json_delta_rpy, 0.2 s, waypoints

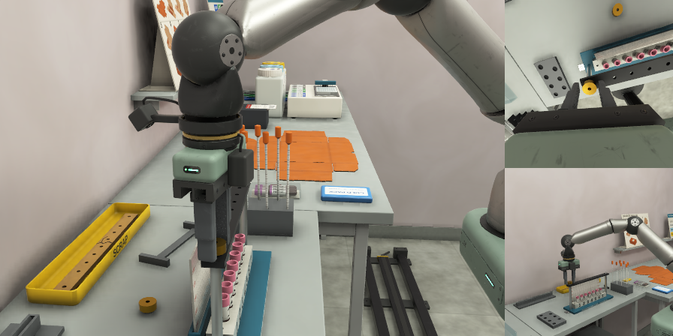R 549 343 176, 0 0 -100, -20 -98 0, 36. Camera 451 895 442, 9 -95 -30, -100 -9 0

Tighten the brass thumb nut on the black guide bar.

{"arm": {"position": {"x": 0.3, "y": -0.2, "z": 0.2}, "rotation": {"roll": 0.0, "pitch": 0.0, "yaw": 15.0}}}
